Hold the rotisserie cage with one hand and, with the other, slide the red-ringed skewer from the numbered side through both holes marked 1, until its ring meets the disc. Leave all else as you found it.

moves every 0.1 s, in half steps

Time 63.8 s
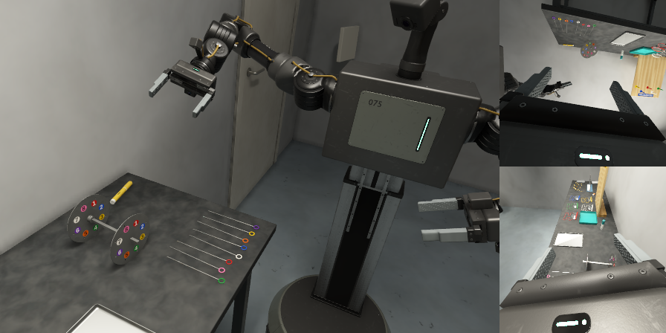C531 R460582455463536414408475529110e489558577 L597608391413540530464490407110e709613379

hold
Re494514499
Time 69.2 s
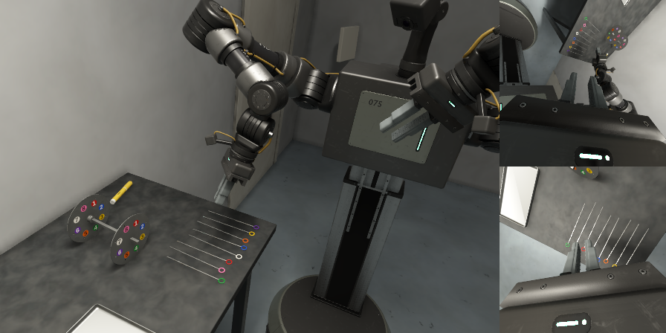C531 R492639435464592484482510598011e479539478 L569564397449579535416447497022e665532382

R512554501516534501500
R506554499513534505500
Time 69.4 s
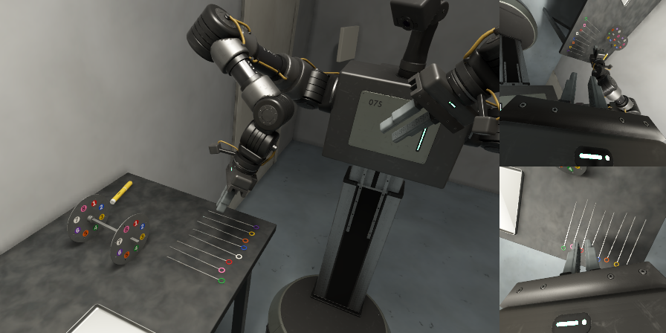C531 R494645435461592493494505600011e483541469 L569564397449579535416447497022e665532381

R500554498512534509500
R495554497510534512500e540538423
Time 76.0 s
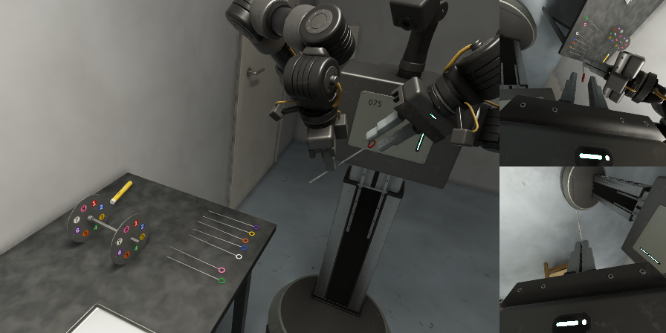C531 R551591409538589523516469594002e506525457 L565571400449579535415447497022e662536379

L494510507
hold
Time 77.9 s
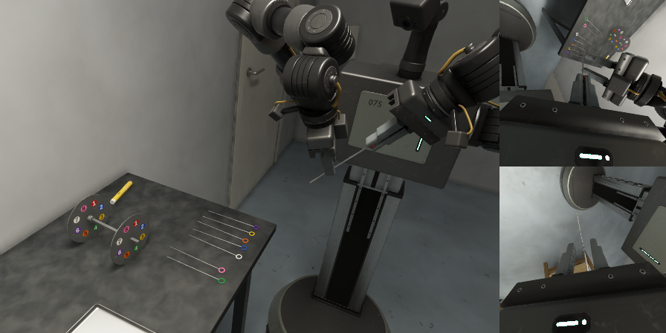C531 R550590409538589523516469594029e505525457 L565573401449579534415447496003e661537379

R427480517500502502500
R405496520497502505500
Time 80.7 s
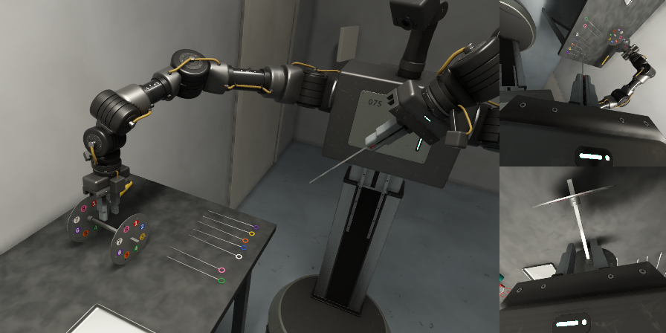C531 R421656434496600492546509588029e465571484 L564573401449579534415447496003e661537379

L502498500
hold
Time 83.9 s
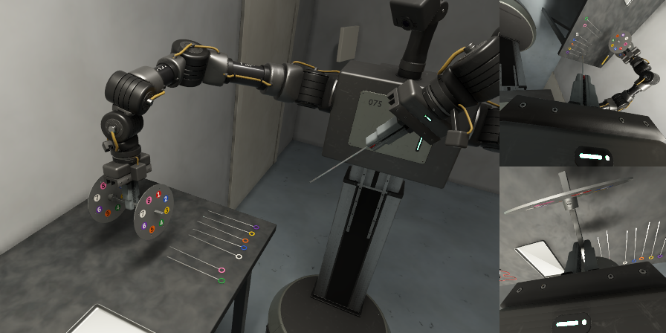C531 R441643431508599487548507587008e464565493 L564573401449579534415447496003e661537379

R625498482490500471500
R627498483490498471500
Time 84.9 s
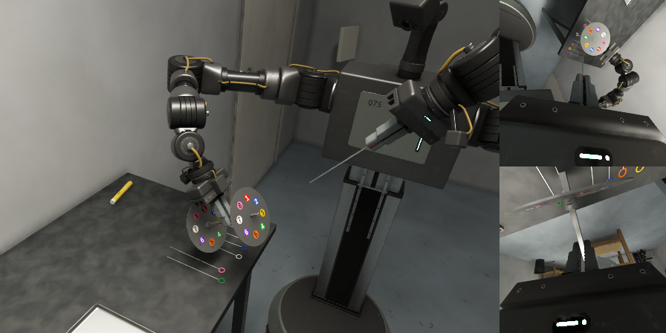C531 R504644421554580473548496587008e461579502 L564573401449579534415447496003e661537379

R623496482490500469500e500526490
R621494482492500470500
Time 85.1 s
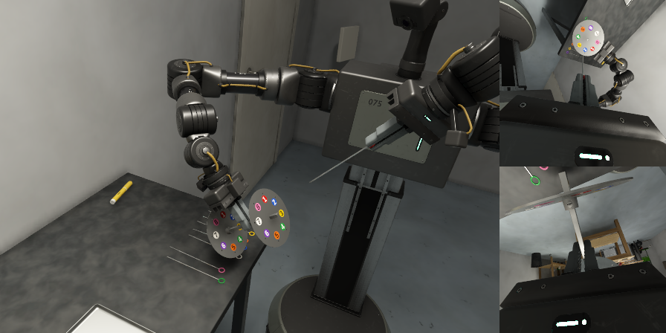C531 R516644420562573471548494587008e461581501 L564573401449579534415447497003e661537379

R609484481493500476500
R595472478492500480500
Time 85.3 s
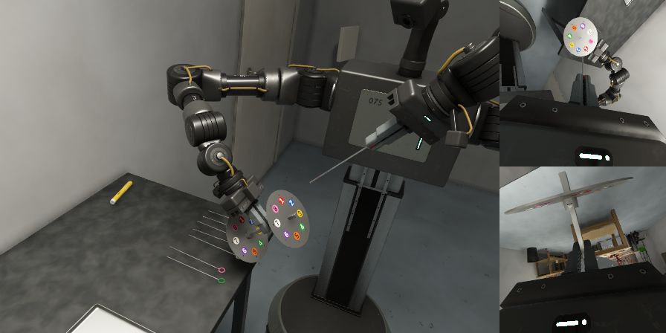C531 R528643418568567469548492588008e461584499 L564573401449579534415447496003e661537379

R568462480
R545462483497500493500
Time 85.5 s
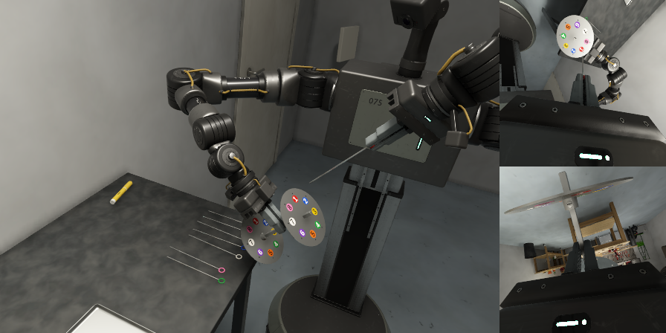C531 R535640416571563468547491588008e462585496 L564573401449579534415447496003e661537379

R523474491
R509488496
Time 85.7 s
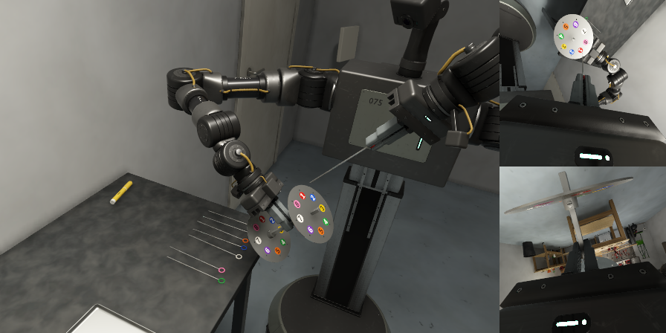C531 R538637414571562468547491588008e462584494 L564573401449579534415447496003e661537379

hold
hold
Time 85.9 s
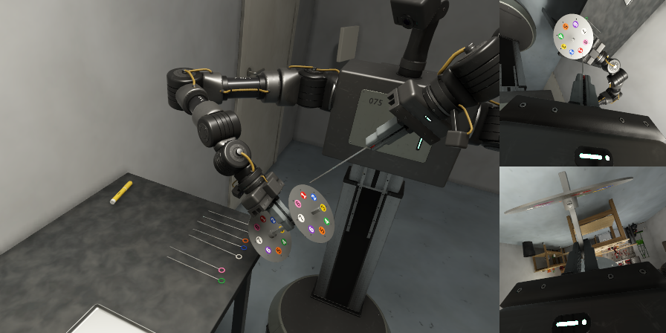C531 R538637414572562468547491588008e462584494 L564573401449579534415447496003e661537379

hold
hold
L502504500
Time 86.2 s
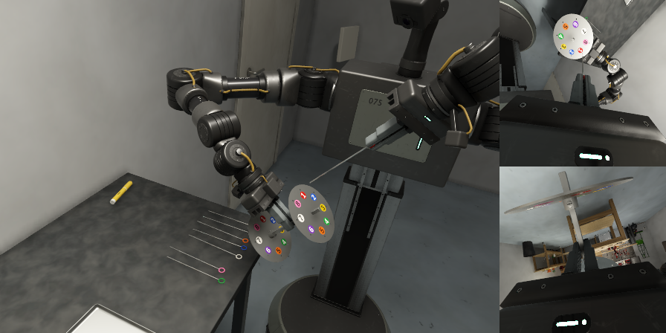C531 R538637414572562468547491588008e462584494 L564573401449579534415447496003e661537379

L500508502
L495512503
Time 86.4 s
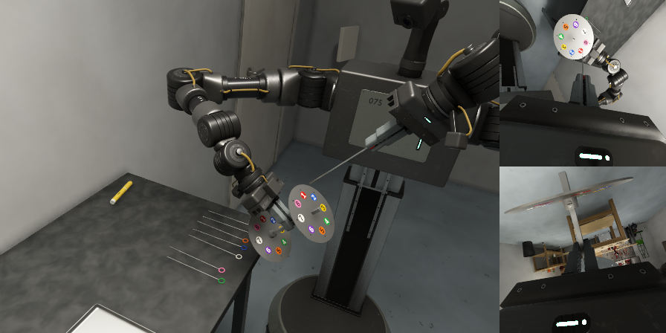C531 R538637414572562468547491588008e462584494 L564574401449579534415447496003e661537378

L493512505
L492514507
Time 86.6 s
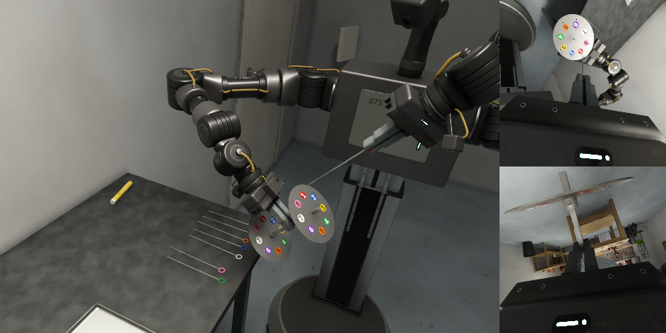C531 R538637414572562468547491588008e462584494 L563575401449579534415447496003e661538378

L492514507
L492512507
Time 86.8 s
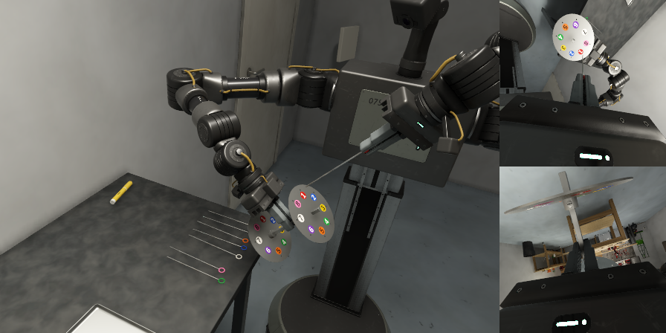C531 R538637414572562468547491588008e462584494 L563576402449579534415447496003e660539378

L492510507
L492512507
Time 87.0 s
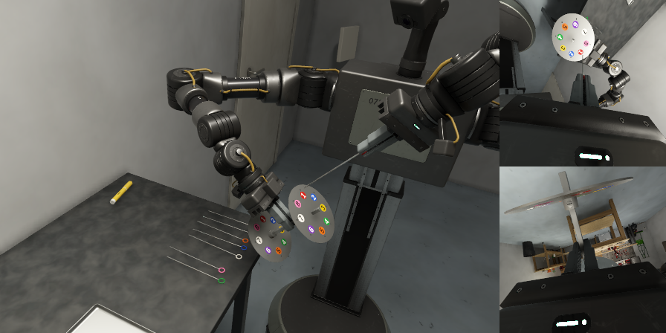C531 R538637414572562468547491588008e462584494 L562578402449579534415447496003e659539378

L492512507
L495510505
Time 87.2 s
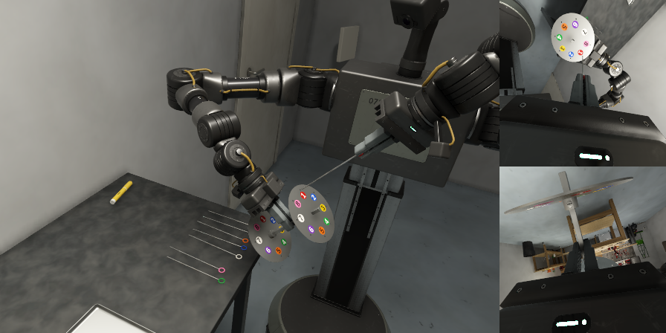C531 R538637414572562468547491588008e462584494 L561579403449579534415447496003e658540377

L497506505
L499504504
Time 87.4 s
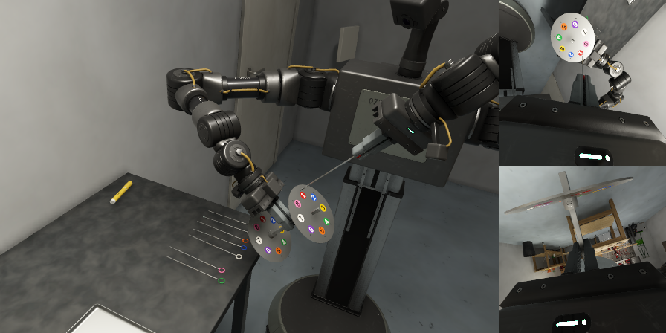C531 R538637414572562468547491588008e462584494 L560580403449579534415447496003e658541377

L499502504
L500502502
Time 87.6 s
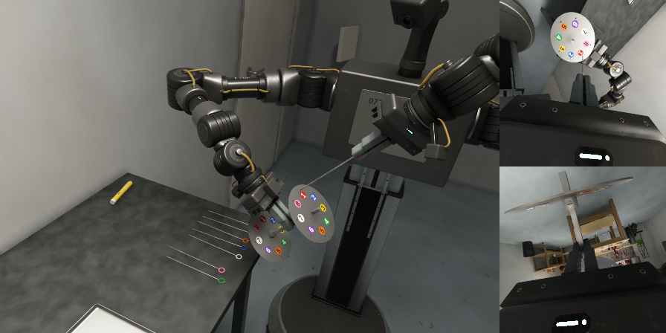C531 R538637414572562468547491588008e462584494 L560580404449579534415447496003e657541377

hold
hold
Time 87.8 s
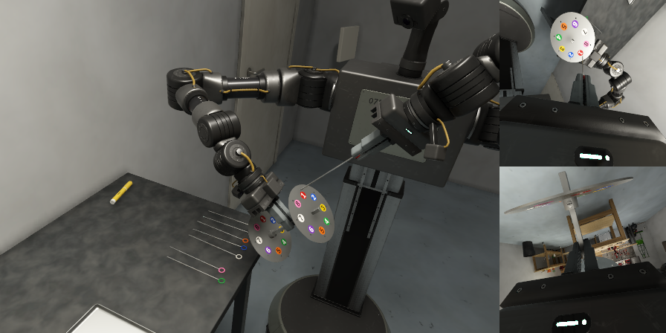C531 R538637414572562468547491588008e462584494 L560580404449579534415447496003e657541377

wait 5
L502498500
hold
hold
L502500502
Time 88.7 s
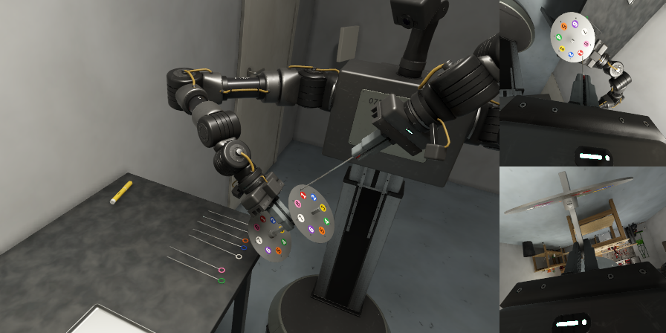C531 R538637414572562468547491588008e462584494 L560580404449579534415447496003e657541377

hold
L500504502
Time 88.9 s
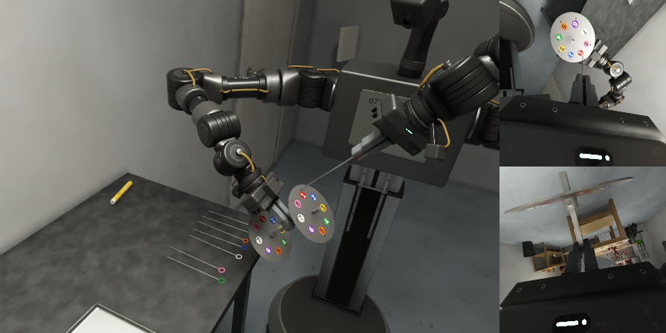C531 R538637414572562468547491588008e462584494 L560580404449579534415447496003e657541377

L495510505
L488520510502502500500
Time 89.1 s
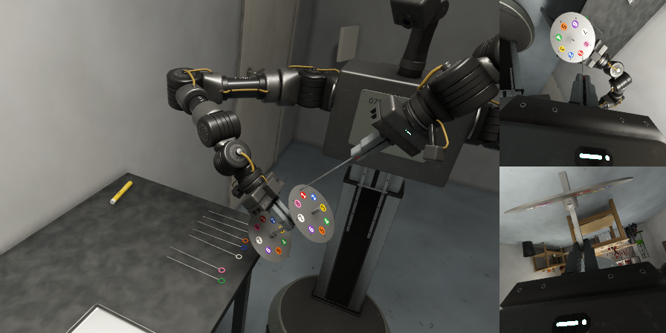C531 R538637414572562468547491588008e462584494 L560581404449579534415447496003e657541377

L483528513
L478534516502500502500
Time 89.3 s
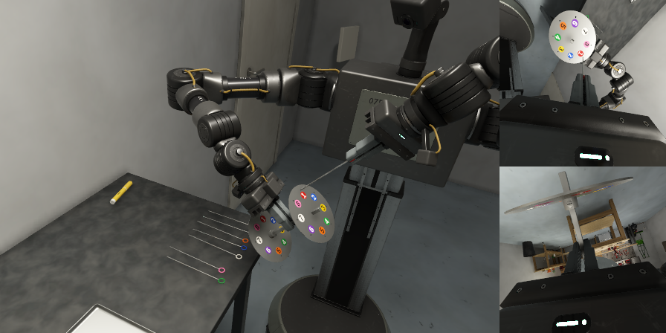C531 R538637414572562468547491588008e462584494 L558584405449579535415447497003e655543376

L478536518
L476538517
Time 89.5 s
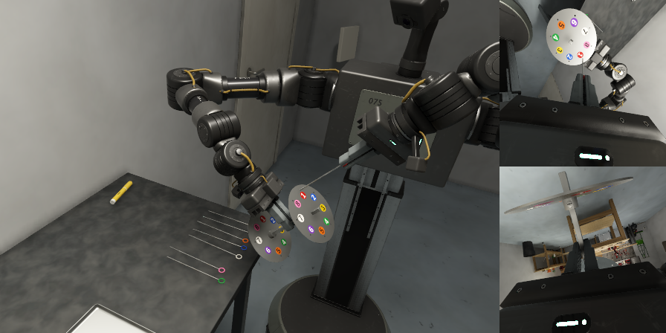C531 R538637414572562468547491588008e462584494 L555588407448578535416446496003e653546376

L475538519
L475538519
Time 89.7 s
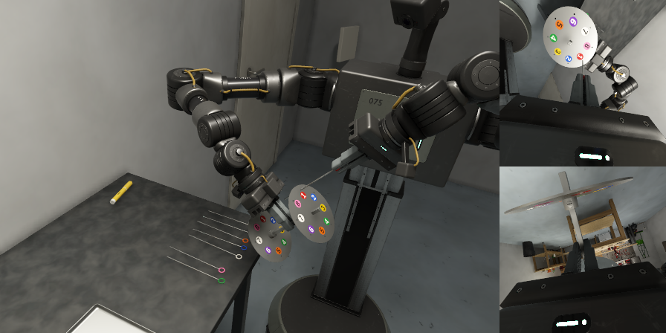C531 R538637414572562468547491588008e462584494 L553592409448578535416446496003e650548375

L475540519
L475538519
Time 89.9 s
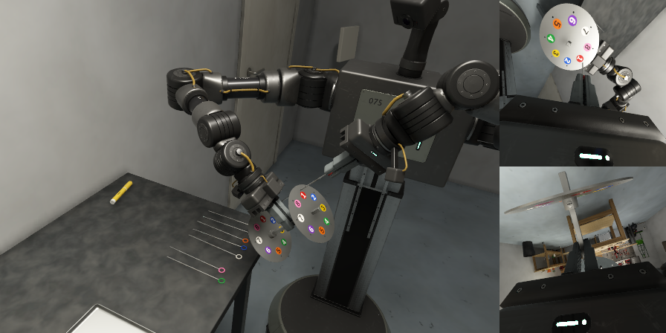C531 R538637414572562468547491588008e462585494 L550596411448578535416446496003e647551375

L476536517
L478534518
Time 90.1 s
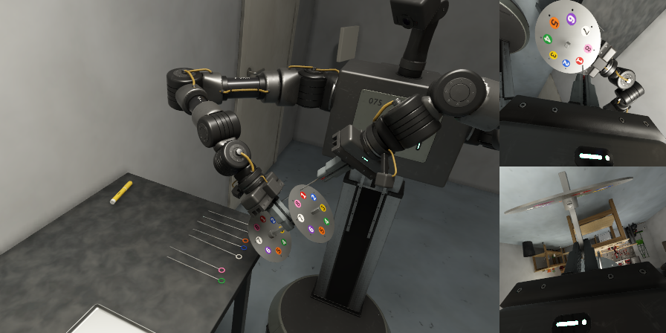C531 R538637414572562468547491588008e462585494 L547600412448578535416446496003e644553376

L481530514
L485524513
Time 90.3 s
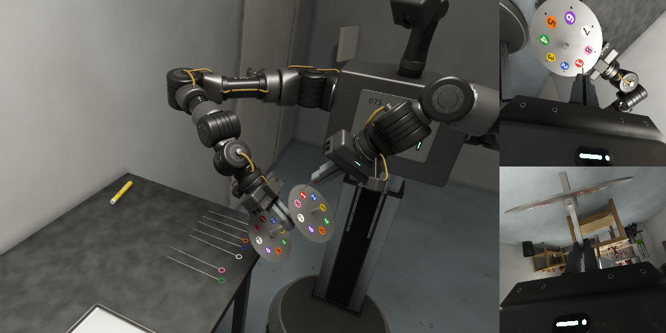C531 R538637414572562468547491588008e462585494 L545603414448578535416446496003e642555376

L490518508
L495510505
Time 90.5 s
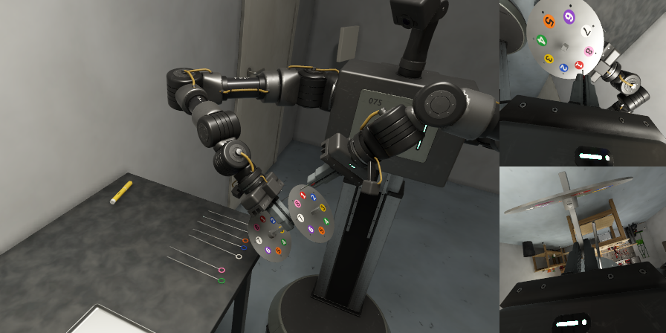C531 R538637414572562468547491588008e462585494 L544605415448578535416446496003e640556376

hold
hold
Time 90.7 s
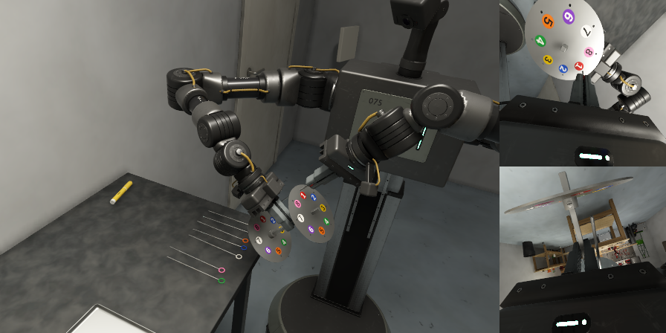C531 R538637414572562468547491588008e462584494 L543606415448578535416446496003e640557376

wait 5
L500502502
L497506503500502500500
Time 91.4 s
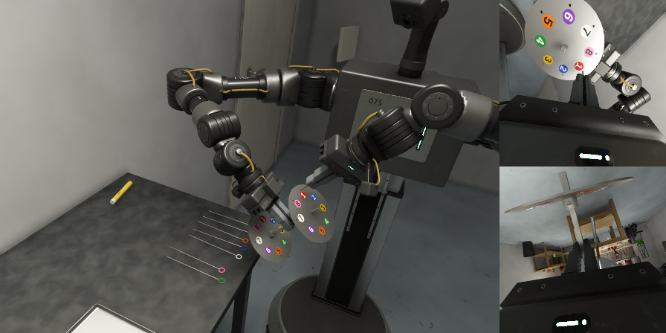C531 R538637414572562468547491588008e462584494 L543606415448578535416446496003e640557376

L495510505
L493510505
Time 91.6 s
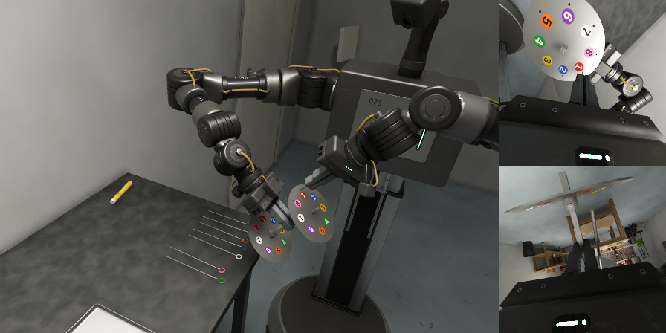C531 R538637414572562468547491588008e462584494 L543607416449578535416446497003e639557376

L493510505
L495510505
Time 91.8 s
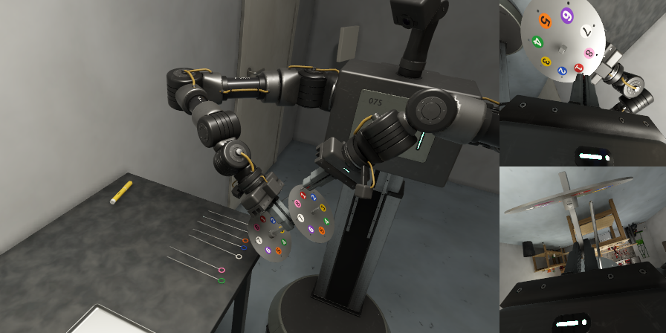C531 R538637414572562468547491588008e462584494 L542608416449578535416446497003e638558376

L497508505
L497506503
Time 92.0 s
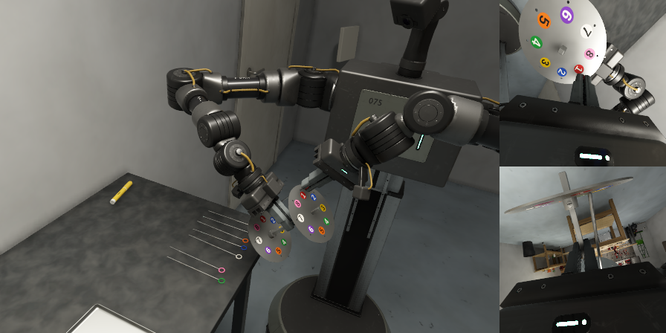C531 R538637414572562468547491588008e462584494 L541609416449578535416446497003e638559376

L497504503
L498504502
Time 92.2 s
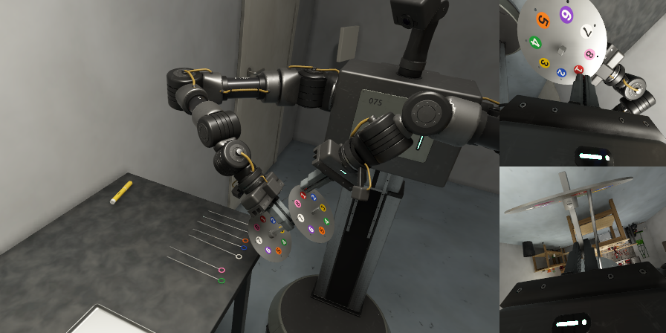C531 R538637414572562468547491588008e462584494 L541610417448578535416446497003e637559376

L500502502
hold
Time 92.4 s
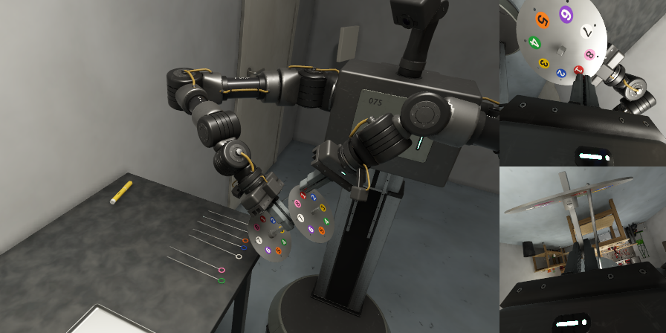C531 R538637414572562468547491588008e462584494 L541610417449578535416446497003e637559377

hold
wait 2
L498502502
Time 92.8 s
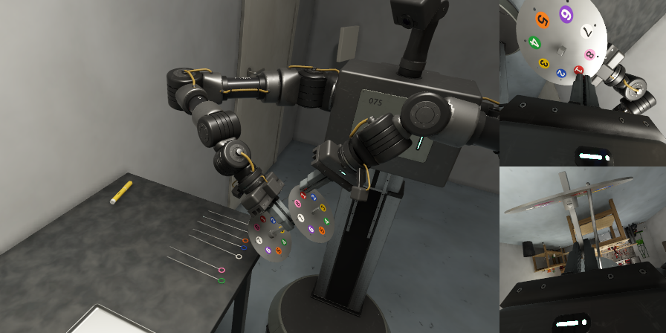C531 R538637414572562468547491588008e462584494 L541610417448578535416446497003e637559377

L495506503
L495508505
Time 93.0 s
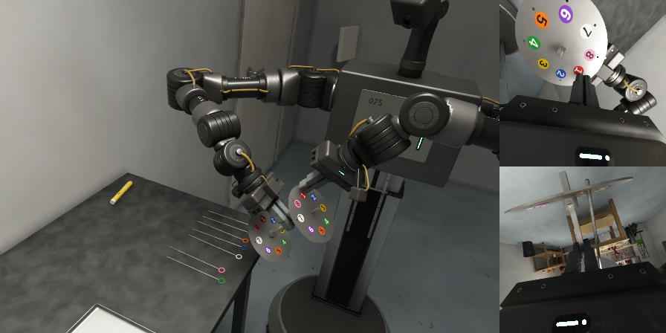C531 R538637414572562468547491588008e462584494 L540611417449578535416446497003e636559377

L497506503
hold
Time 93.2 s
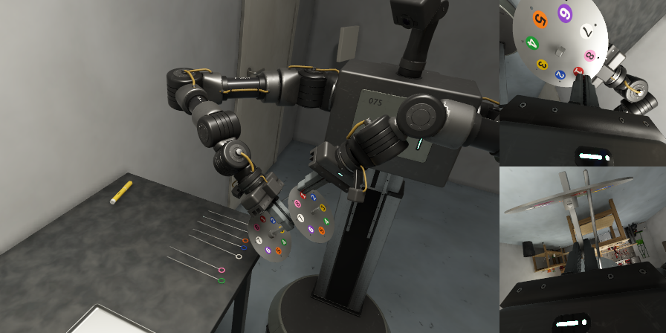C531 R538637414572562468547491588008e462584494 L540611417449578535416446497003e636560377

hold
hold
hold
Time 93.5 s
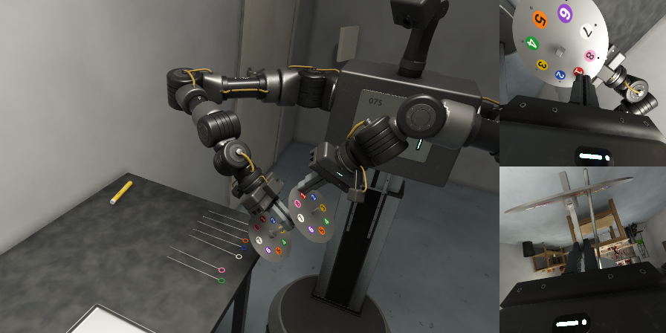C531 R538637414572562468547491588008e462585494 L540612417448578535416446497003e636560377

hold
L500500502500500500521
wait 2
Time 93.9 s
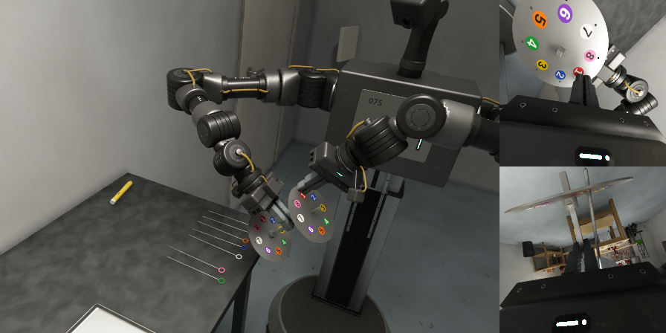C531 R538637414572562468547491588008e462585494 L540612417449578535416446497005e636560377

hold
L502500500
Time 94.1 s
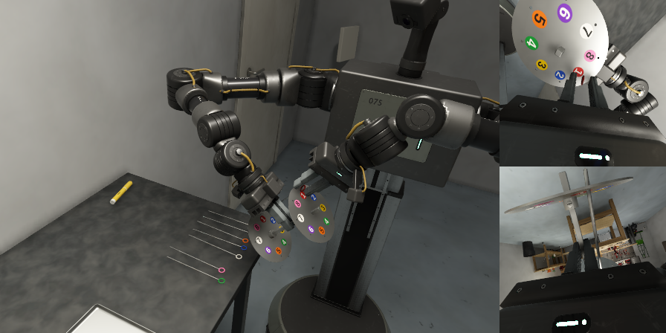C531 R538637414572562468547491588008e462585494 L540612418449578535416446497024e636560377

hold
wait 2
L507488495
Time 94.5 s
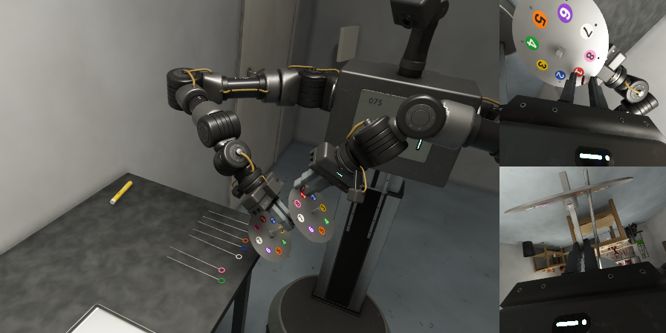C531 R538637414572562468547491588008e462584494 L540612417449578535416446497024e636560377

L519472488
R484500507 L531454480
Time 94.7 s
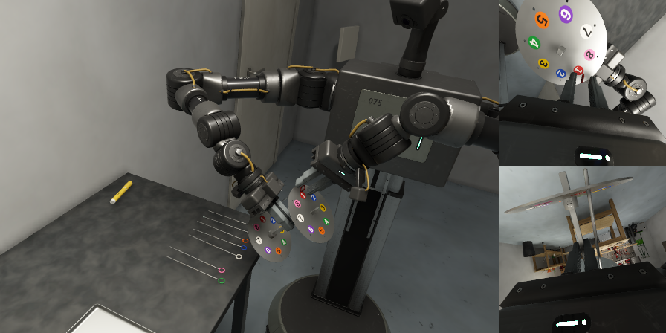C531 R538637414572562468547491588008e462584494 L541609416449578535416446497024e638559376

R459504520 L538446476
R430508530502500502500 L535448479
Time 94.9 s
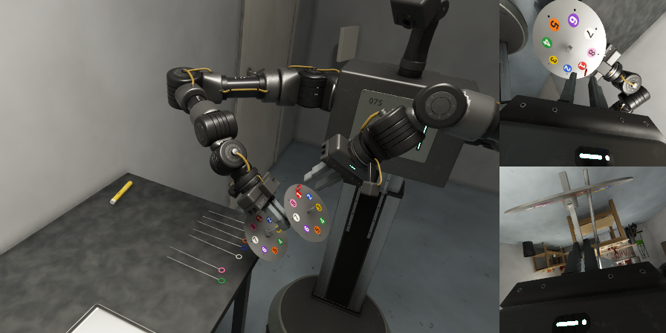C531 R534638416572562468547491588008e461585497 L545604413448578535416446497024e642555376

R408510535501500506500 L525460487
R395508532504500511500 L514476491500500498500
